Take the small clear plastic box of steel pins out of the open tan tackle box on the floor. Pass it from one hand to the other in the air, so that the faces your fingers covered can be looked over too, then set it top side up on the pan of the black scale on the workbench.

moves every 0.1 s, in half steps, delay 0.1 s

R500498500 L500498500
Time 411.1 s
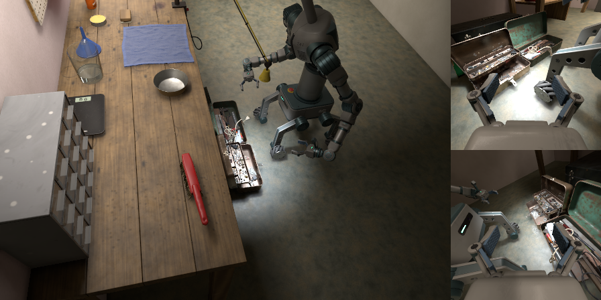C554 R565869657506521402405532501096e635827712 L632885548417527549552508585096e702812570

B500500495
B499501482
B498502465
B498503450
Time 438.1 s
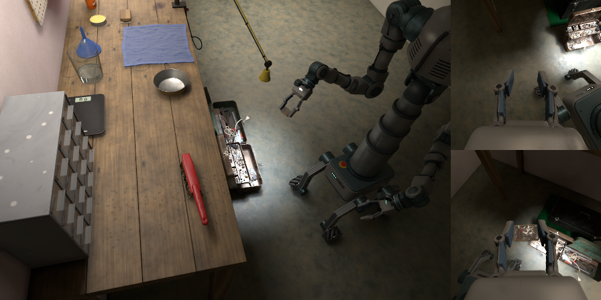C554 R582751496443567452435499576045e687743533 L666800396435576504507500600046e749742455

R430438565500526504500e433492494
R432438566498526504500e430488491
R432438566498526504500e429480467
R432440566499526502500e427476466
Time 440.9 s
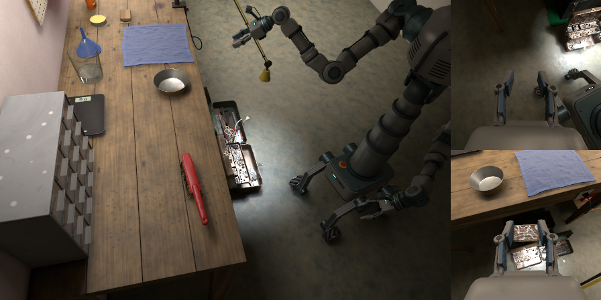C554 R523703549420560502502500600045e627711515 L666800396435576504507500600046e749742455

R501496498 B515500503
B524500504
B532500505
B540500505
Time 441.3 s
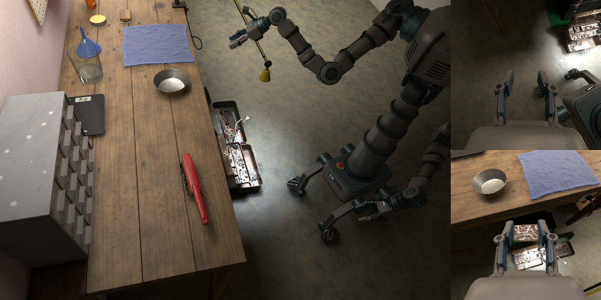C554 R518702545420560501502501600045e621711512 L661800394435576504506500600046e744742453

B547500506
B552500508
B557500509
B562500509
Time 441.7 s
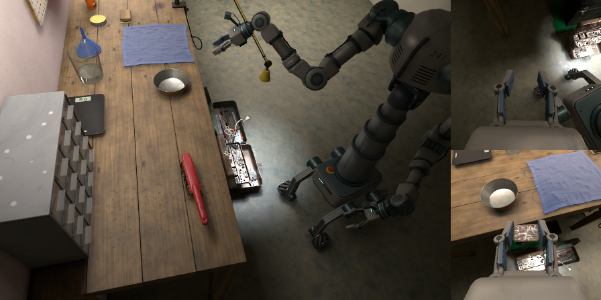C554 R496703531420560499499501600045e597711498 L643800383435576502504500600046e722742443

B566500510
B569501510
B570501510
B571501510
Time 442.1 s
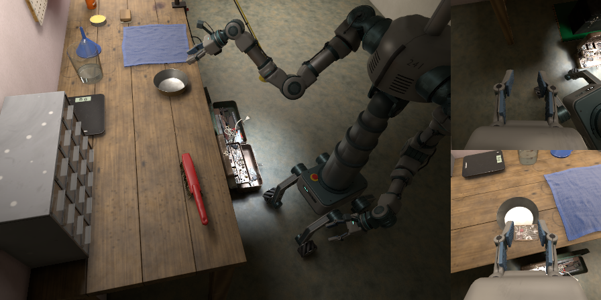C554 R472703515420560497497501600045e577711486 L623800370435576501501500600046e703742433

B571500511
B570500511
B567500510
B564501509
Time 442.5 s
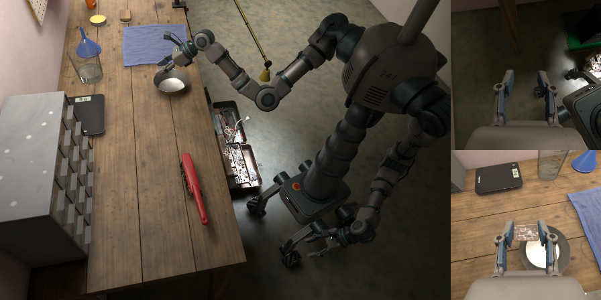C554 R440703491420560494493500600045e544711465 L596800352435576498498500600046e672742417

B560501509
B555500508
B549500507
B543500506
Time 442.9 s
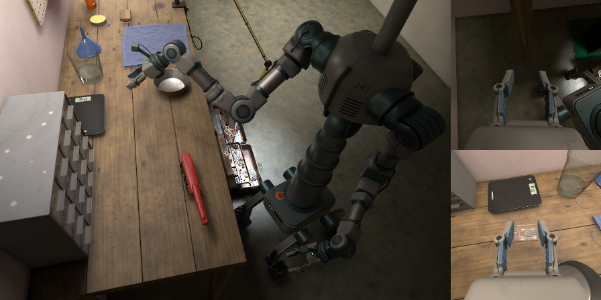C554 R420703475420560493491500600045e527711453 L579800340435576497495500600046e656742408

B535500506
B528500505
B520500503
B512500501
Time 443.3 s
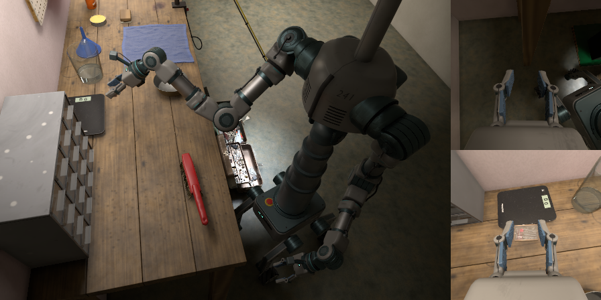C554 R406703463421560491489500599045e513711443 L567800331435576496494500600046e643742400

hold
hold
R502496501 B500500500
R492502498
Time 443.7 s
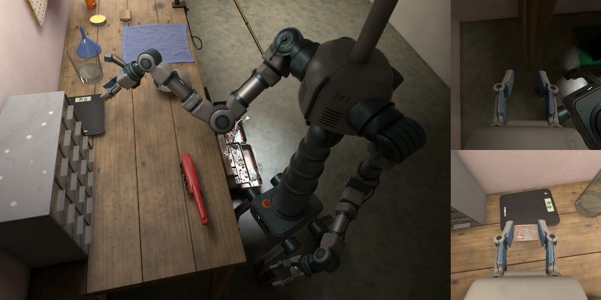C554 R403703462420560491489500599045e510711441 L565800329435576496493500600046e640742399

R475514491501500503500
R459522488499500506500
R445530485500500509500
R434536484499500511500
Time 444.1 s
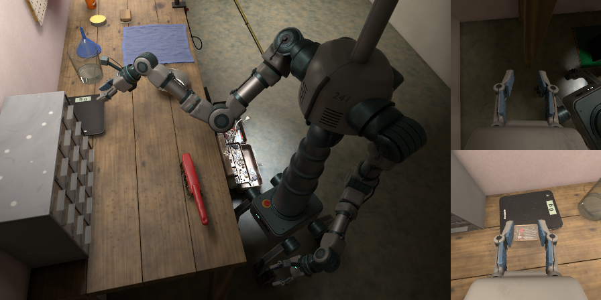C554 R398706460420559491489500599045e509710442 L565800329435576496493500600046e640742399

R430542479499500511500e477478506
R430540479499500511500e473472508
R440532480500500509500
R456524486500500509500
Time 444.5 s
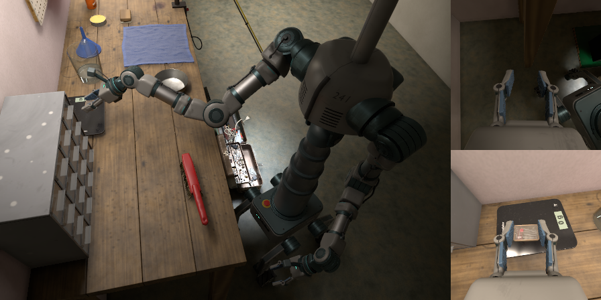C554 R383715456416553490489500599045e504706445 L565800329435576496493500600046e640742399

R472512492
R488504496
R498498499
hold
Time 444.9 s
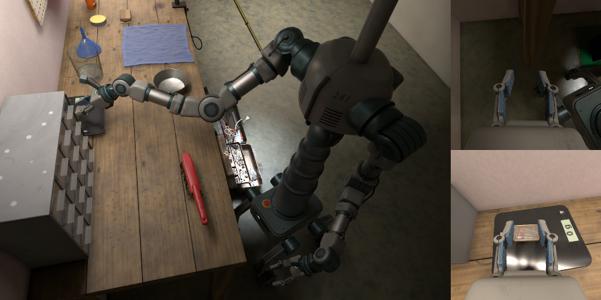C554 R375720454414550491489500599045e501704448 L565800329435576496493500600046e640742399

R503494499
hold
hold
R503496499
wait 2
R502498501
R501504503
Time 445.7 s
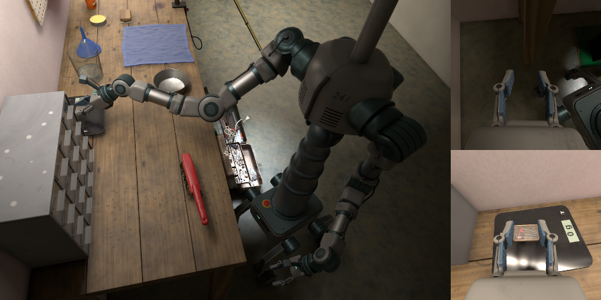C554 R375720454414550491489500599045e501703448 L565800329435576496493500600046e640742399

R498516504
R495524506499500502500
R494528508
R495528506
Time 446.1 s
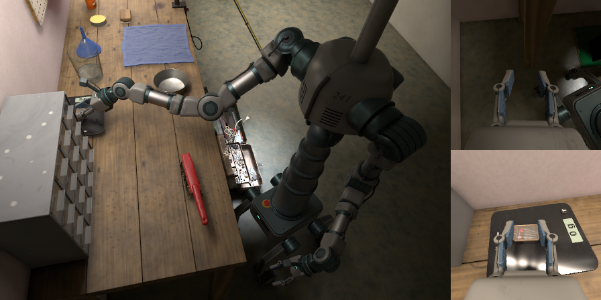C554 R374725455414550490489500599045e500704450 L565800329435576496493500600046e640742399

R498520504
R502512501
R504504500
R504500500
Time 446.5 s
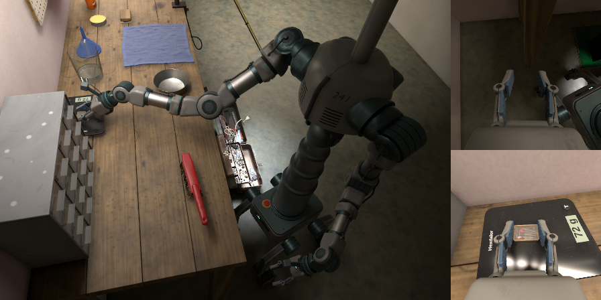C554 R373729455414549490489500599045e499704452 L565800329435576496493500600046e640742399

R503500499
hold
hold
R503500499500500500519
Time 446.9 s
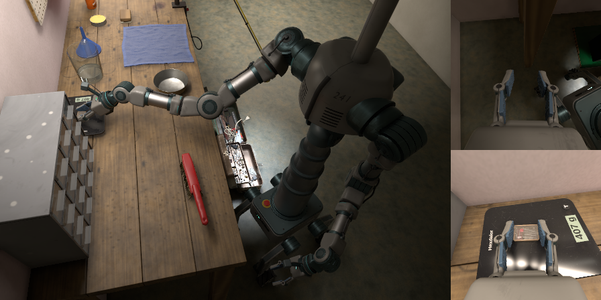C554 R373729456414549491489500599045e499704452 L565800329435576496493500600046e640742399

hold
hold
hold
hold
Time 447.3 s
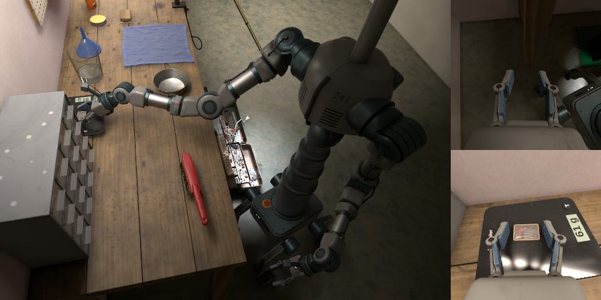C554 R373730455414550491489500599064e500705452 L565800329435576496493500600046e640742399

R504492500
R509484500
R515476501
R526464502499500497500
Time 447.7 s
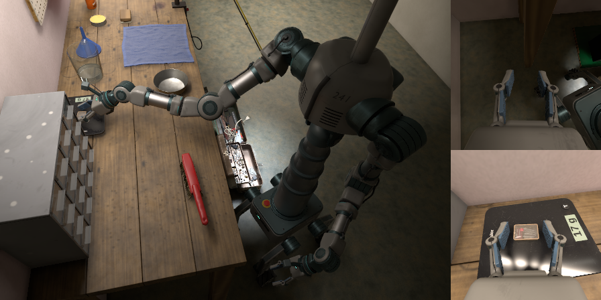C554 R374728456414549491489500599064e500705451 L565800329435576496493500600046e640742399

R538452504500500496500
R555444506501500494500
R571440508500500491500
R577440509501500489500e526510468
